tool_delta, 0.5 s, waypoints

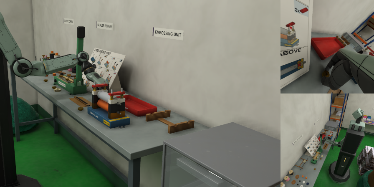R -215 511 1713, 0 100 0, 86 0 -51, 11, tips 19 34 148, 21 75 150, 8 53 79, -13 49 71. Base. Camera 534, 1 26 96, 100 -3 0

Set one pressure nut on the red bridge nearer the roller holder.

R487548433505500495489t502512497i501488497m500501497r500501497 B500500500
